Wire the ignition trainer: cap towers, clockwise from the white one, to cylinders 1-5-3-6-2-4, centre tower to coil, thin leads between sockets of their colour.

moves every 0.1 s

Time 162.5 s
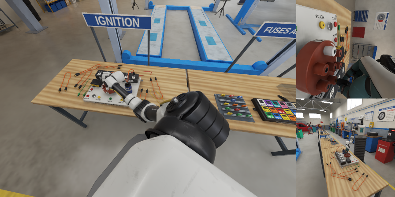C555 R418649407488563577401498487002t514537623i515562625m507546562r490543556l478542551e495617312 E448555

R507520499
hold
hold
R505517499
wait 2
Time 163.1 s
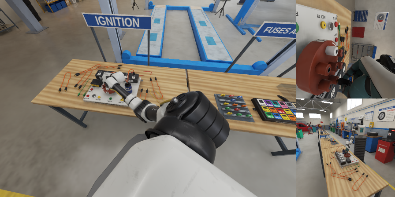C555 R418650407488563577401498487001t512539622i515564625m507546562r490543556l478542551e495617312 E448555

R504517499497500495500
R504518499496500494500
R505518499
R506519499
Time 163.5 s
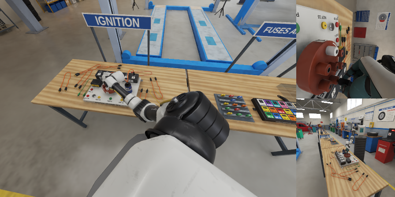C555 R418650407489564576401500486001t511539622i515564625m507546562r490543556l478542551e494617313 E448555

R506519500497501496500
hold
R505519499
hold
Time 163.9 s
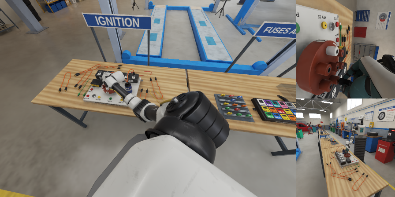C555 R418650407490564576401500487000t510540622i515564626m507546562r490543556l478542551e494617313 E448555

R505517499t507525488i506468486
R503508499t503509497i502488497
R502499499t500499500i500501500
R501497500t500497500i500503500
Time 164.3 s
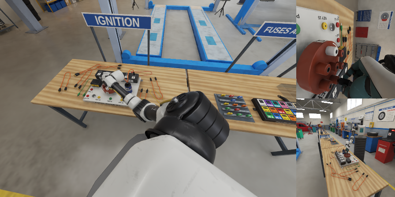C555 R418650406491566575401501487002t510539622i515566626m507546562r490543556l478542551e494616312 E448555

R500496500t500495500i500504500
R499493499t502488501i500504499m500499505r500499502l500498504
R498490498t503490502m500499506r500498506l500499503
R497488499t503493502i500499500m499500506r500499504l501498506
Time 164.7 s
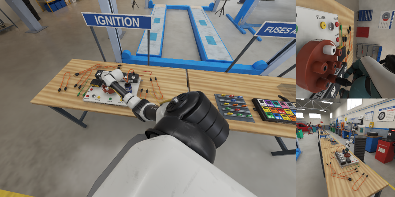C555 R418648406492566575401503487015t513528623i515571625m507544567r490541560l478541554e494616312 E448555

R497489500t502497501i500497500m499500506l500499503
R498490500t502499500m500500502r500500502l500500503
R498491500m500500502l500500502
Rt501499500i500499500m500500502r500500502
